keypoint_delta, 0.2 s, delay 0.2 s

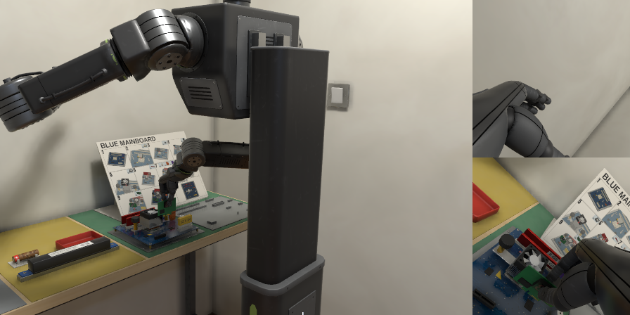R -208 411 1262, -4 100 4, -74 -6 67, 0, tips 13 31 104, 14 46 105, 5 38 53, -9 36 47, -18 35 43. L -446 24 1314, 74 -17 65, 67 27 -69, 81, tips 13 10 103, 18 -89 104, 3 -89 105, -11 -90 102, -24 -88 86. Base. Camera 1330, 0 21 98, 100 -2 0

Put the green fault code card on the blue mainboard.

R485539451501501498501501498t501512496i502489496m500500500r500500500l500500500 L500500499 B500500500
